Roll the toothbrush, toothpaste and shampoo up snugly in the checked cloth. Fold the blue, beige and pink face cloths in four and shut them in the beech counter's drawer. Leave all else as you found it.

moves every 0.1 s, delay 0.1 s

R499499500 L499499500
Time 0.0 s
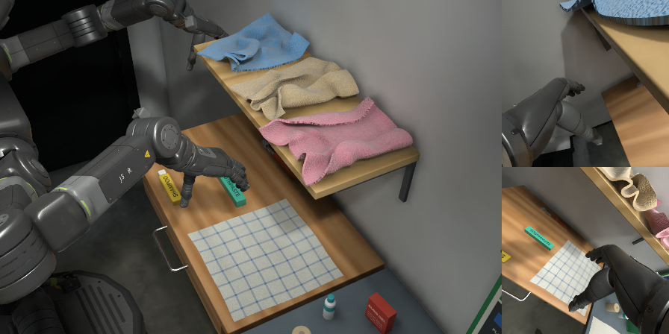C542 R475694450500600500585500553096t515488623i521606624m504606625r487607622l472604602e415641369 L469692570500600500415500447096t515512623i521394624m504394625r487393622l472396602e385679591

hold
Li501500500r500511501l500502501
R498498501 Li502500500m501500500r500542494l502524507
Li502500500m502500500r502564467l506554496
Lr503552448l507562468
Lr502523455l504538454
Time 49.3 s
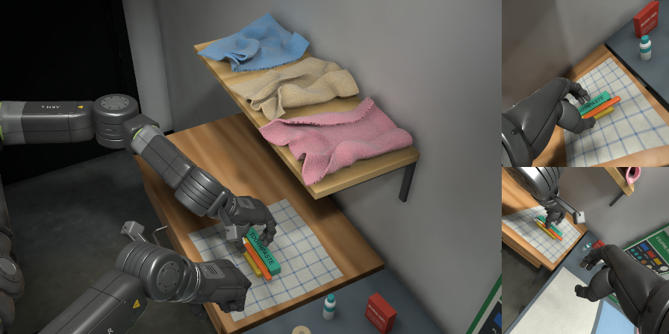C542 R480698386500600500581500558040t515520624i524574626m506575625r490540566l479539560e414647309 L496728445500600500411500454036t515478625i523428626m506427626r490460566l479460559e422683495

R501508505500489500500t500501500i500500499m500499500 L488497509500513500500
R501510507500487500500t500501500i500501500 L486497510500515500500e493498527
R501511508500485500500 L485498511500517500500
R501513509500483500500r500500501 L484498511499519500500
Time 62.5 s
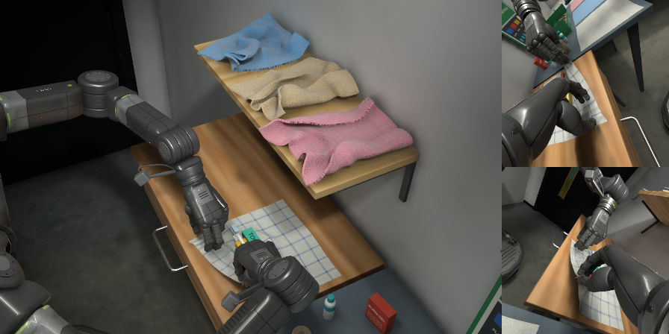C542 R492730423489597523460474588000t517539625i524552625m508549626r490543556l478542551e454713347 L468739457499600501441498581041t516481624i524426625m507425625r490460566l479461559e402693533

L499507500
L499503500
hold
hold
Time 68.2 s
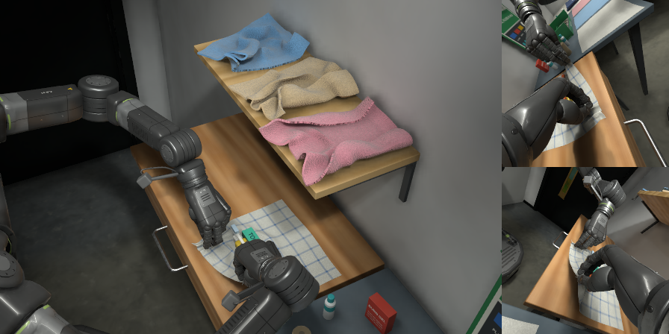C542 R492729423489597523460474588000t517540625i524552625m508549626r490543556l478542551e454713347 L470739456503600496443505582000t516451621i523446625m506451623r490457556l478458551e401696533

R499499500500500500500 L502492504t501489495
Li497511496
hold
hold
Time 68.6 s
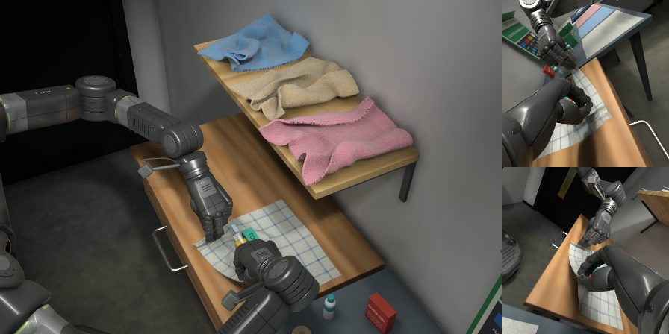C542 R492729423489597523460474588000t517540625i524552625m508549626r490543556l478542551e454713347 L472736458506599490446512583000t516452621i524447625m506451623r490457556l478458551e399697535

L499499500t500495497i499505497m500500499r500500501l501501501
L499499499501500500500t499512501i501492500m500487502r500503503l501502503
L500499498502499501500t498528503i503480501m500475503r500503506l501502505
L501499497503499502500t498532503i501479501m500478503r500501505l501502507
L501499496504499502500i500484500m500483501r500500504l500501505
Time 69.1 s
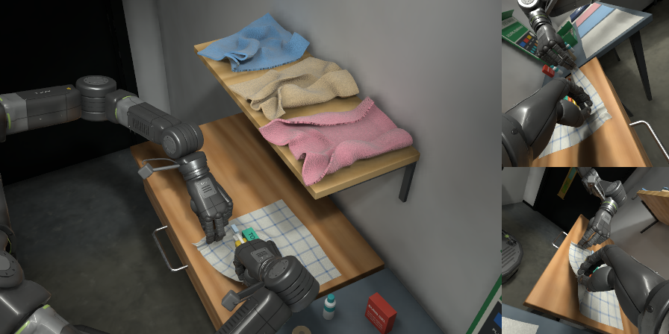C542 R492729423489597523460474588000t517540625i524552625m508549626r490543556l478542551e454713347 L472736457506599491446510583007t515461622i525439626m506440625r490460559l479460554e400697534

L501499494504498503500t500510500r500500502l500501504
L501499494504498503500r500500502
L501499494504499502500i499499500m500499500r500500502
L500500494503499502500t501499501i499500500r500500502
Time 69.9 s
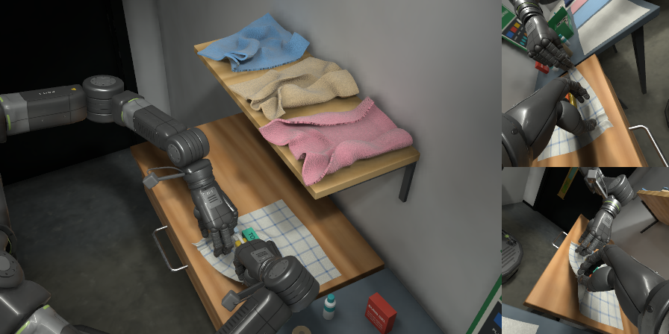C542 R492729423489597523460474588000t517540625i524552625m508549626r490543556l478542551e454713347 L473736452499600501442499582045t515483625i524423626m506423626r490460566l479461560e407693528

L499504493
L499506495
L499507497
L499507499
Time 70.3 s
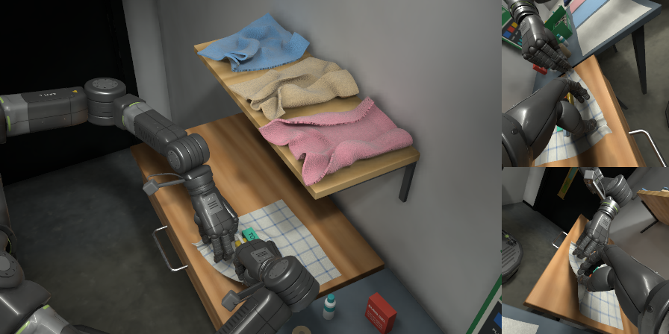C542 R492729423489597523460474588000t517540625i524552625m508549626r490543556l478542551e454713347 L474738450499600501442498582044t515483625i524424626m506423626r490460566l479461560e408694526

L498506500
L498504501
L499503501
hold
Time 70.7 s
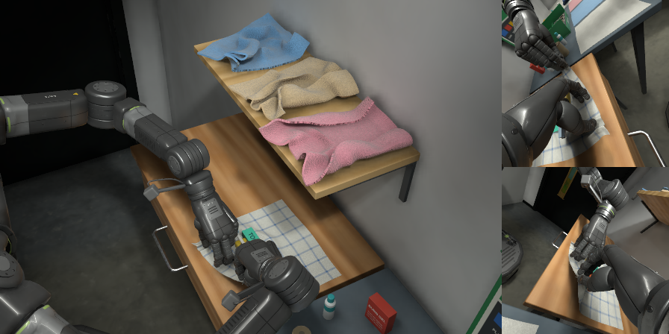C542 R492729423489597523460474588000t517540625i524552625m508549626r490543556l478542551e454713347 L474741449499600501442498582044t515483625i524424626m506423626r490460566l479461560e407695526

hold
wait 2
L499500500
L499501500
L498502500
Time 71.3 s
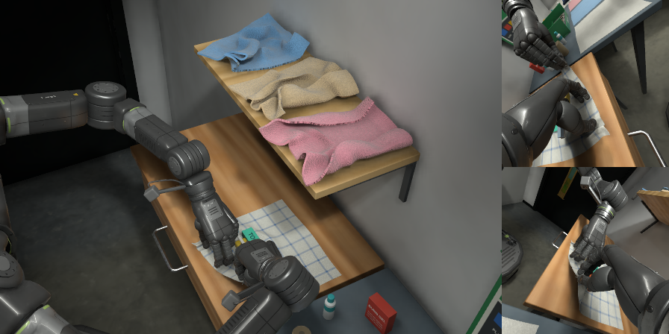C542 R492729423489597523460474588000t517540625i524552625m508549626r490543556l478542551e454713347 L474742449499600501442498582044t515483625i524424626m506423626r490460566l479461560e407696525

L498503501
Lm501500500
Li500499500
hold
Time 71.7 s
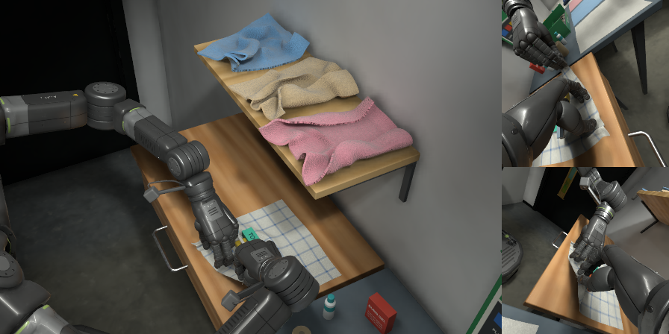C542 R492729423489597523460474588000t517540625i524552625m508549626r490543556l478542551e454713347 L474742449500600501442499582044t515483625i524424626m506424625r490460566l479461560e407696525

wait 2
Lt500495500i500504500m500504500
L499502500t500490500i500509500m500510500
Lt500487500i500512500m500512500
L499503500t500489500i500512500m500511500
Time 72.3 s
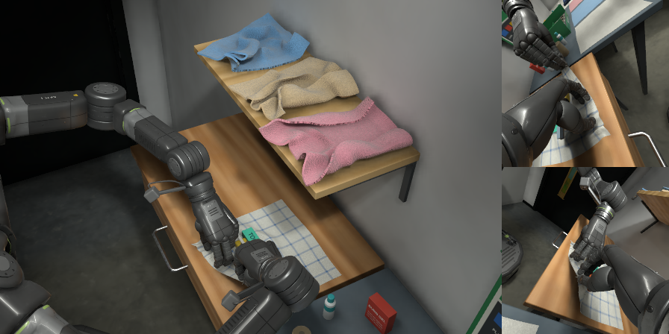C542 R492729423489597523460474588000t517540625i524552625m508549626r490543556l478542551e454713347 L474742449500600501442499582033t515477625i524428626m507429625r490460566l479461560e407696525

L499503500t500493498i499505499m499504499r500500499l500500499
L499503500t501485495i499510497m499507497r500500497l501500497
L499503500t502479492i498513496m499510496
L499502500r500500497
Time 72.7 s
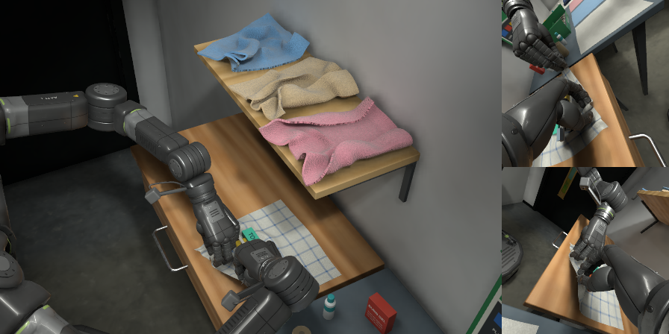C542 R492730423489597524460474588000t517540625i524552625m508549626r490543556l478542551e454713347 L475743448500600500442499582010t516462622i524436625m506439624r490460564l479461558e408696524

L499502500t501490497r500500497l501500497
L499502500t500496499m500503499
L499502500t500497500i499505499m500502500r500500497
L499502499t500499500i500504499r500500497l500500498
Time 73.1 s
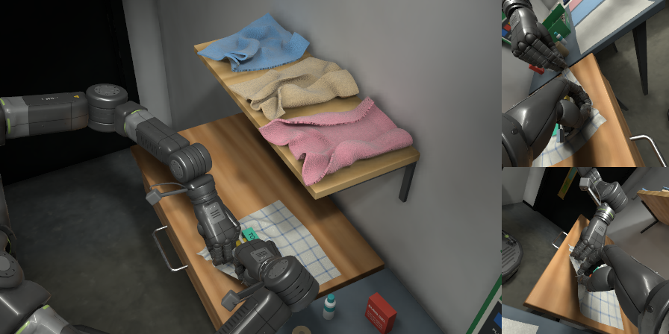C542 R492729423489597524460474588000t517540625i524553625m508549626r490543556l478542551e454713347 L475743448499600501442499582000t517454620i523441624m506443623r490460561l479461555e408696524

Lt499502501i500502500m500500501l500500498
L499502500t499504502r500499497l500499498
Lt499505502i500500501m501498501r500499499
Lt499505502i500499501r499498500l500499500
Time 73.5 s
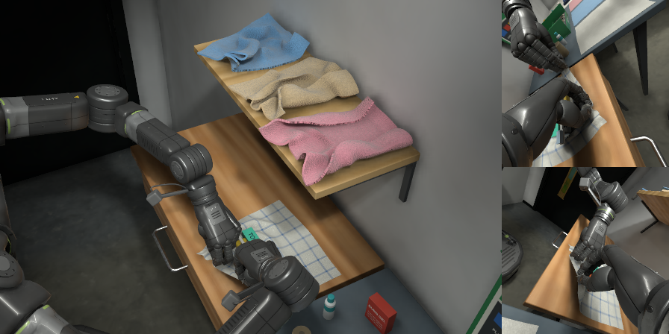C542 R492730423489597524460474588000t517540625i524553625m508549626r490543556l478542551e454713347 L475743447499600501442499582000t516458622i523443624m506443624r490460558l479461553e409696523

Lr499499501l500499501
Lt500503501i501498501r500499502l500500502
Lr500500503l500500503
Lt500502501m500499501r500501503
Lt500499500i500499501m500501500r500501503l500500502
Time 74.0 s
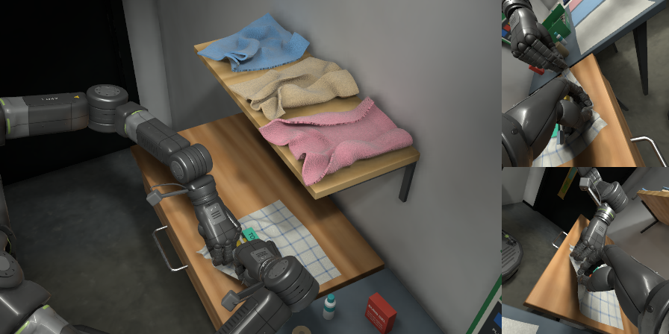C542 R492729423489597523460474588000t517540625i524553625m508549626r490543556l478542551e454713347 L475743447500600501442499582004t515462623i523443624m507442624r490458560l478460555e409696523

Lt501492498i499502500m499504499r500500501
Lt502485494i499506498m499508497r500499498l501500499
Lt502483493i499508497m499508496r500500497l501499498
Li499508497m500507497r500500497
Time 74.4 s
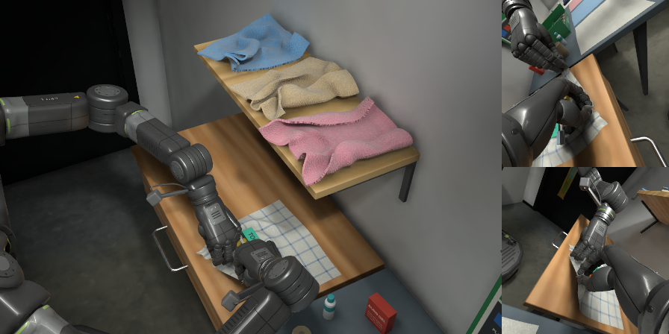C542 R492729423489597523460474588000t517540625i524553625m508549626r490543556l478542551e454713347 L475743447500600501442499582000t516457622i523443624m506445624r490459562l478460556e409696523

Lr500499497l500499498
Lr500499497l500500498
Lt501485494l500500498
Lr500499498l500499498
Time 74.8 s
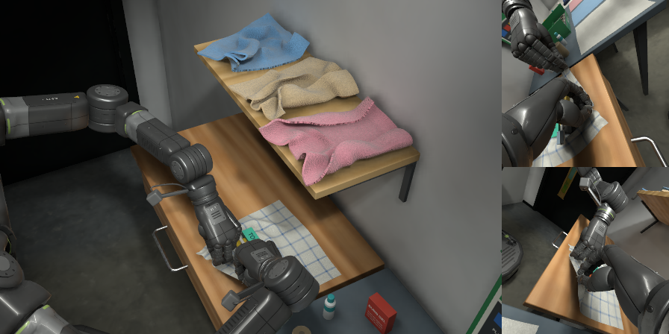C542 R492729423489597524460474588000t517540625i524553625m508549626r490543556l478542551e454713347 L475743447500600501442499582000t516457622i523443624m506447623r490458558l478459553e409696523

hold
Li498509497
hold
L498501501
L498500502
L498498502499501500500
L498494503498501499500
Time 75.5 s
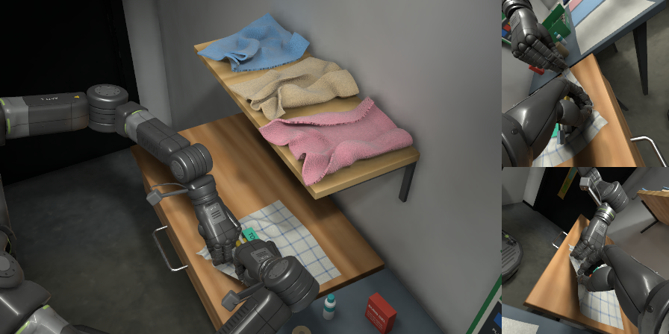C542 R492730423489597523460474588000t517540625i524552625m508549626r490543556l478542551e454713347 L475743447499600501442499582000t516457623i523443625m506447623r490457556l478458551e409696523

L499491504498501498500m499506497
L499489504497502497500
L500488504495502497500
L501488505494502497500
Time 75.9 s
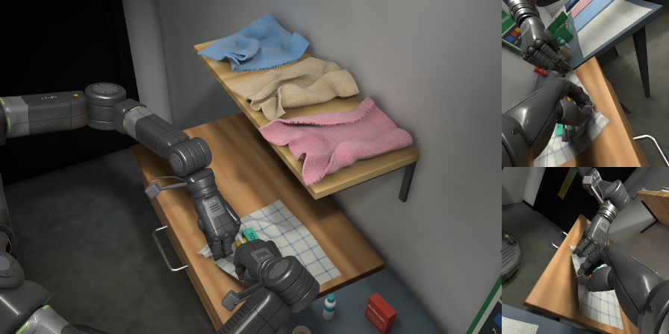C542 R492729423489597523460474588000t517540625i524552625m508549626r490543556l478542551e454713347 L475739449502600497444504583000t516457623i523443625m505447623r490457556l478458551e407696525

L503488506494502496500
R499498501 L503489506493502496500
R500497501 L504489506493503496500
R501497501501500500500 L505490505494503496500
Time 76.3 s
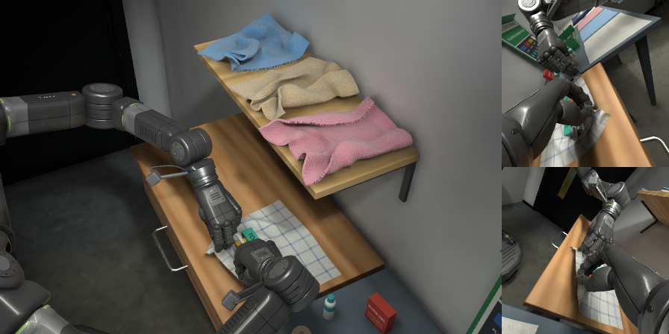C542 R493729423489597523460474588000t517540625i524552625m508549626r490543556l478542551e454713347 L477735450507599487447515584000t516457623i523443625m505447623r490457556l478458551e404698528

R503496502502500501500 L506491506495502496500
R504495503503500501500 L507492506495501496500
R505495503503500501500 L507493507494501497500
R506496503503500501500 L506494506494501497500
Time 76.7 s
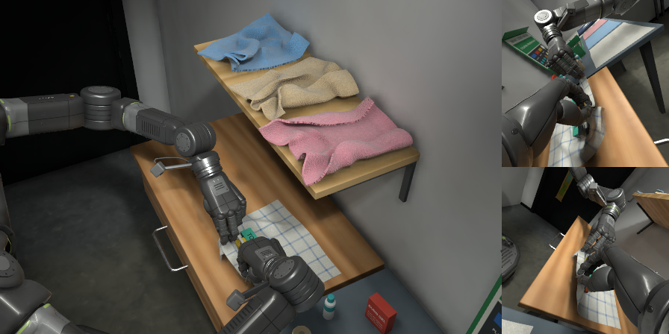C542 R494728424488596527461471587000t517540625i524552625m508549626r490543556l478542551e455713348 L481731453512597479451525584000t516457623i523443625m505447623r490457556l478458551e403700529

R507496504503500501500 L507495505495500497500
R507496504503500501500 L507496505495500497500
R507497504504500501500 L506497504495500497500
R506497504503500501500 L505498504
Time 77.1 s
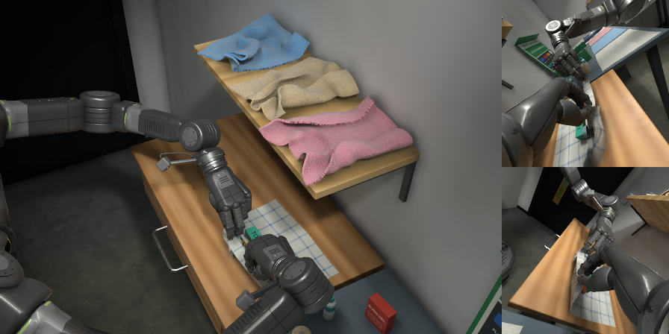C542 R498727426486594531461466586000t517540625i524552625m508549626r490543556l478542551e456713351 L484730454516594471453533582000t516457623i523443625m505447623r490457556l478458551e402703529

R504498503502500501500 L503498503498500498500
R502498501
R500498501501500500500 L500499501
hold
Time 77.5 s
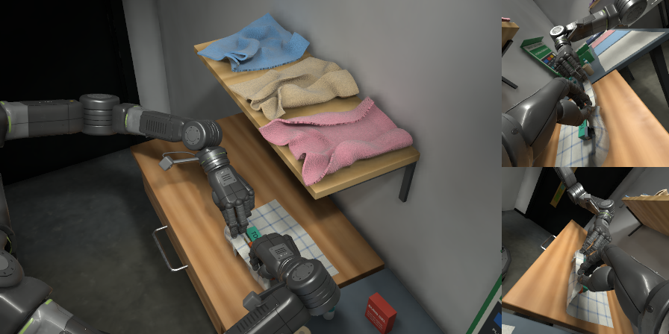C542 R500726427485593534462463585000t517540625i524552625m508549626r490543556l478542551e457713353 L486729455518593469453536581000t516457623i523443625m505447623r490457556l478458551e401705529

R499499500
hold
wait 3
R500499501499500501500 L499499501499500500500
R501499502499499502500 L500499501498501501500
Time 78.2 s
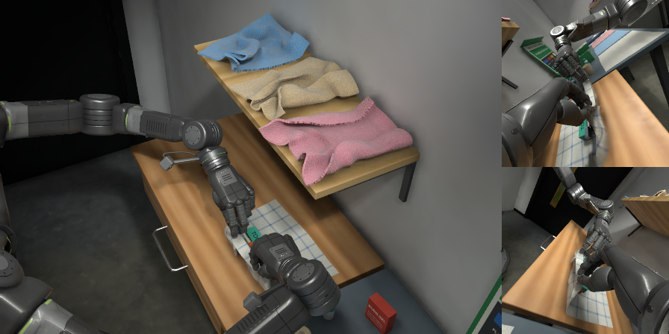C542 R500726427485593534462463585000t517540625i524552625m508549626r490543556l478542551e457713353 L486729455518593469453536581000t516457623i523443625m505447623r490457556l478458551e401705529

R503499503499498503500 L503499502498502503500
R505500504498498504500 L505499503498503504500
R507501504497498505500 L506499504497504504500
R508501505497497506500 L507499504496504505500
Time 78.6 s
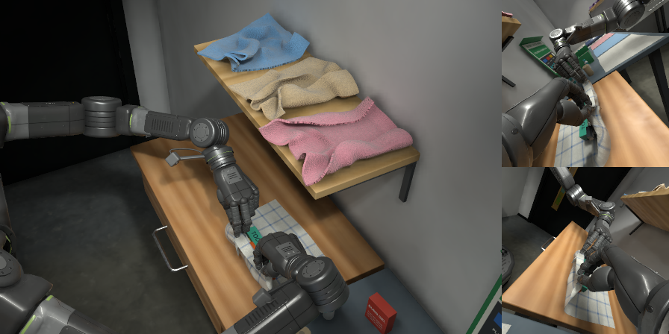C542 R502727428479593532462463585000t517540625i524552625m508549626r490543556l478542551e460712357 L488730456513593465454537581000t516457623i523443625m505447623r490457556l478458551e403705526

R509501506497497506500 L507499505496504506500
R508502506497497506500 L507499505496504506500i499510497
R508503505496497506500 L507499504496503506500
R508504505496497506500 L507501504497503506500
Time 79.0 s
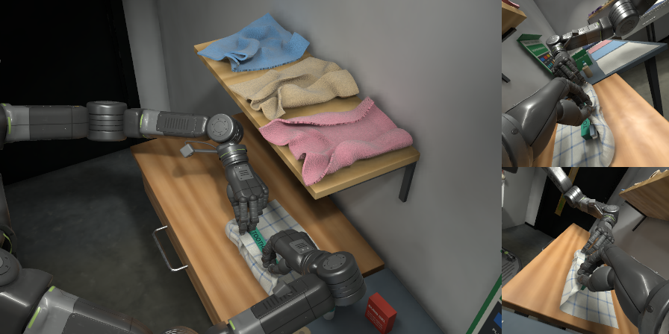C542 R506728430469591526462462584000t517540625i524552625m508549626r490543556l478542551e464708367 L491730458502591459456538581000t516456623i524443625m505447623r490457556l478458551e407704520

R507505505497497507500 L508502505497503506500t501485493
R507506505497497507500 L507503504497503507500
R506506504497497505500 L505503503497503506500
R503503503497498504500 L503503503497502505500e514483477
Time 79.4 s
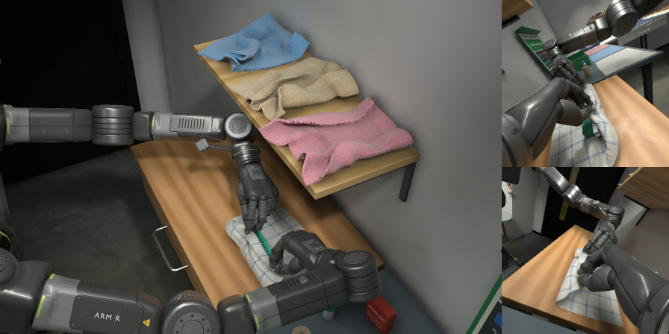C542 R509731432458588521462462584000t517540625i524552625m508549627r490543556l478542551e468700379 L494731459491589455456538581000t516456622i524444625m505447623r490457556l478458551e413700512

R499501501 L502502502498501503500
R497499500499500501500 L501500502499501501500
hold
hold
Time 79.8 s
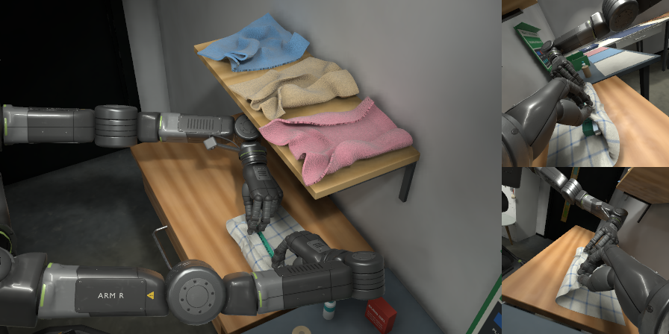C542 R510732432455587518462463585000t517540625i524552625m508549627r490543556l478542551e470691389 L496732460487587452456538581000t516456622i524444625m505447623r490457556l478458551e417695504

hold
hold
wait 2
L496499500
hold
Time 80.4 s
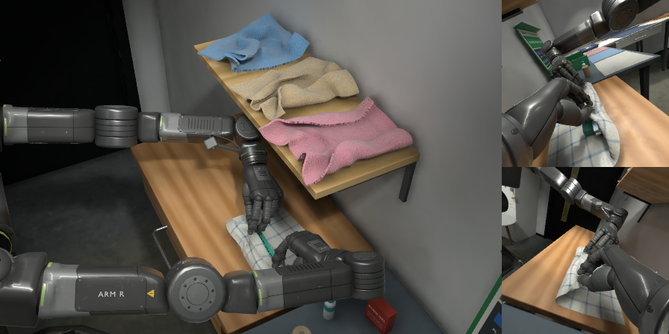C542 R510732432455587518462463585000t517540625i524552625m508549627r490543556l478542551e470691390 L496732460487587452456538581000t516456622i524444625m505447623r490457556l478458551e418694503

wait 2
Lt501485494
Lt501491496i498506497m501502499r499500501l501501501
Lt500504500i499498499m501494501r500503503l501503503
Lt499514502i499492500m501488502r500503507l501502507
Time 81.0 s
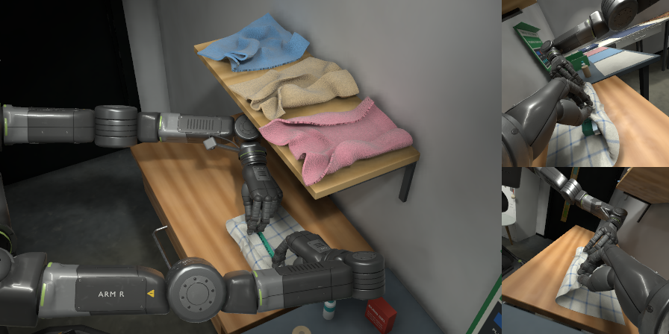C542 R510732432455587518462463585000t517540625i524552625m508549627r490543556l478542551e470691390 L495732460487587452456538581000t516456622i524443625m506447623r490458557l478458552e417695504

Lt498516502i500491500m500487502r500502508l500501504
Lt499513502i500493501l500500503
Lt500506501m500497501r500499503l500500502
Lt500502500
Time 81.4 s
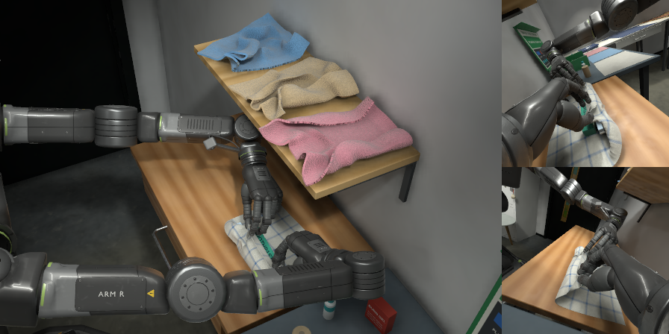C542 R510732432455587518462463585000t517540625i524552625m508549627r490543556l478542551e470691390 L495732460487587452456538581022t515471624i524435625m506434625r490460565l479460557e417695504

Lm500501500r500500501
Ll500500501
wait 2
L497494500
L497490500501499499500e498497511
L495486502503498497500
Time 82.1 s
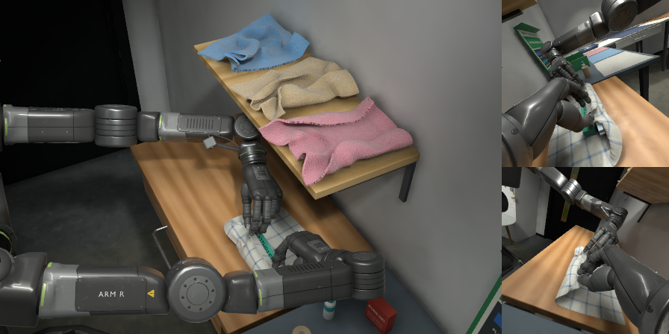C542 R510732432455587518462463585000t517540625i524552625m508549627r490543556l478542551e470691390 L495731460487587452456538581023t515472624i524434625m506435625r490460566l478460559e417695505

L493485503503498496500
L491485504503496494500
L489488504504494493500
L486491506505492493500
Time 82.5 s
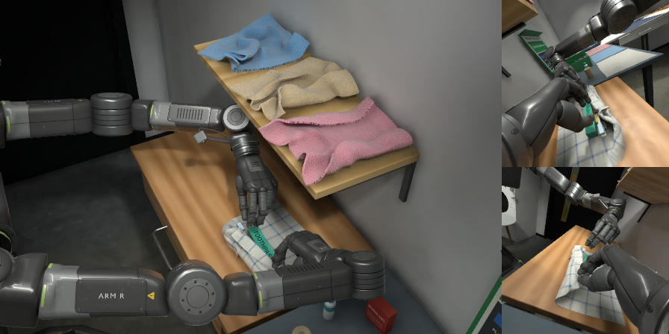C542 R510732432455587518462463585000t517540625i524552625m508549627r490543556l478542551e470692389 L493726461496590457455537581023t515472624i524434625m506435625r490460566l478460559e413695516

L484493507504491493500
L484495506503491494500
L486496505503492495500
L490497504502494496500
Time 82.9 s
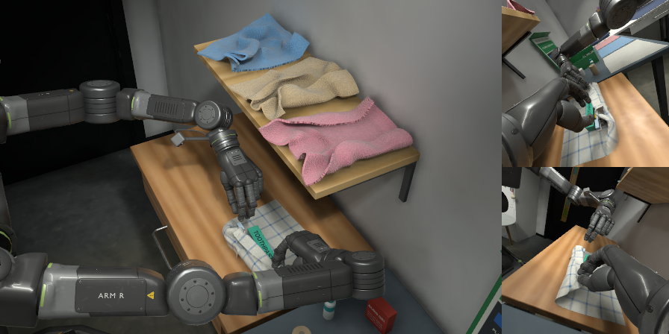C542 R510732432455587518462463585000t517540625i524552625m508549627r490543556l478542551e470692389 L488724464509592463448536577023t515472624i524434625m506435625r490460566l478460559e403697531

L493498503501496497500
hold
L498499501
L498499500500500500500
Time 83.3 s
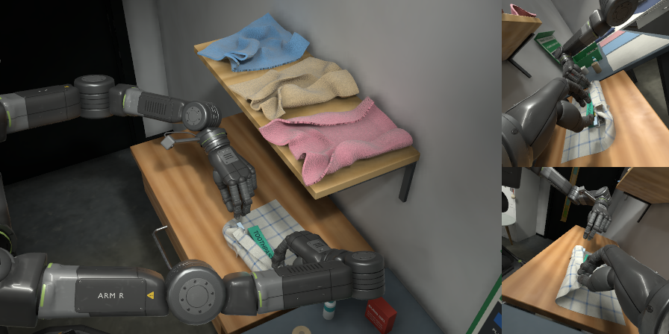C542 R510732432455587518462463585000t517540625i524552625m508549627r490543556l478542551e470692389 L486724465515592465445537575023t515472624i524434625m506435625r490460566l478460559e399697536

hold
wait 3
L500498500
hold
hold
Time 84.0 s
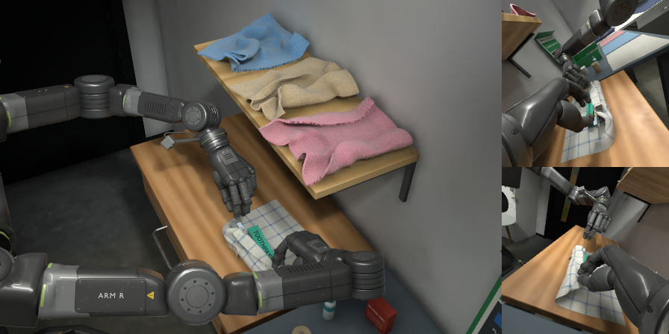C542 R510732432455587518462463585000t517540625i524552625m508549627r490543556l478542551e470692389 L486724465514593465445537575023t515472624i524434625m506435625r490460566l478460559e399697536

L499499501
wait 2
Lt500501501i500498501
Lt500509502i499488502m499508494
Lt500523502i497474502m499521476
Lt500533499i496468499m500522459
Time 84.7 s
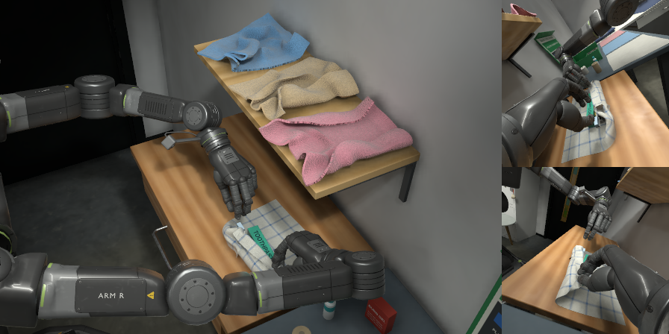C542 R510732432455587518462463585000t517540625i524552625m508549627r490543556l478542551e470692389 L486724465514593465445537575026t515474625i523431626m506436624r490460566l478460559e399697536

Lt500531497i493472496m501512462
Lm501501475
Lm501499489
Lm500500495
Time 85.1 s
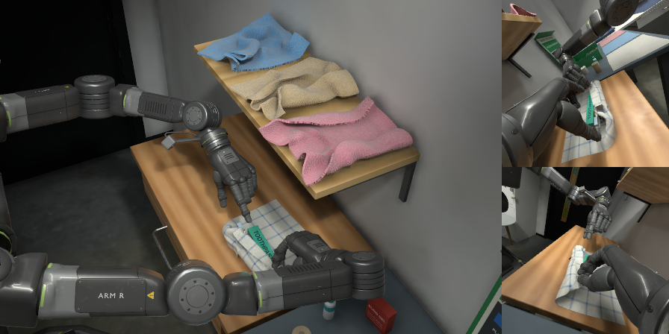C542 R510732432455587518462463585000t517540625i524552625m508549627r490543556l478542551e470692389 L486724465514592465445537575069t515510624i517396624m506457580r490460566l478460559e399697536

hold
L498499500t500491501i499505501
L497499499501500499500t500489501i499511501m500500499
L496499498502499499500t500487501i499511501
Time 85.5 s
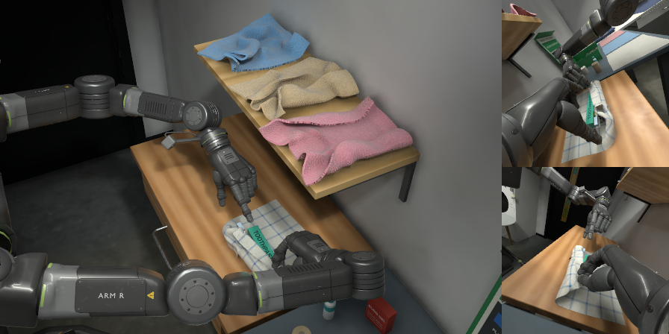C542 R510732432455587518462463585000t517540625i524552625m508549627r490543556l478542551e470692389 L486724465514592465445537575069t515510624i516395624m506457575r490460566l478460559e399697536

L494498496504499499500t500488500i500512500
L493498494505499499500t500488500i500513500
L492499493506499498500t500488500i500513500e501488503
L491499492507499498500t500487500i500513500
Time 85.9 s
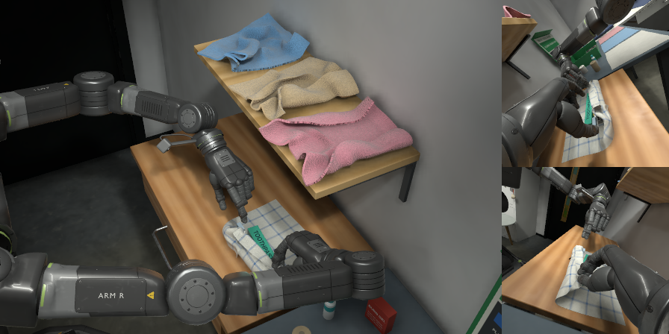C542 R510732432455587518462463585000t517540625i524552625m508549627r490543556l478542551e470692389 L484724463516594470445534576045t515494624i515412625m506457574r490460566l478460559e399694537

L492499492507500498500t500489500i500512500
L492499492507500498500t500491500i500505500
L493500491507500499500t500499500i500505500
L494500491507499499500t500498500
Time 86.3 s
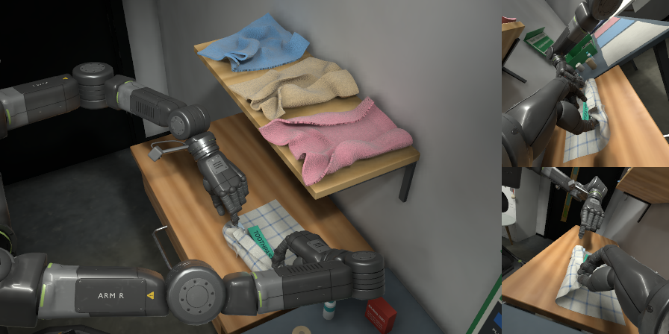C542 R510732432455587518462463585000t517540625i524552625m508549627r490543556l478542551e470692389 L482724460519596480445527579024t515480624i515426625m506457574r490460566l478460559e399689538

L495500492507499499500
L495501492507500499500t501490498i501509498m500500498r500499498l501500499
L495503490508500499500t500498500i500502500m500499500r500499500l501501500
L496506490509500499500t501492499i501507499m500500499r500500499l500500499
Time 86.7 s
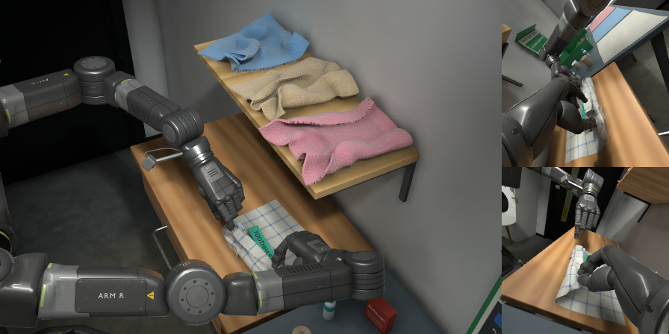C542 R510732432455587518462463585000t517540625i524552625m508549627r490543556l478542551e470692389 L480725457521597490445520581019t515477624i515430625m506457574r490460566l479460559e402685536

L497507489510501499500t499504501i499496501m500500502r500500501l500500501e511489488
L497509489509501499500m500500501e511490487
L498511488509501499500
L499512490508501500500t500502500
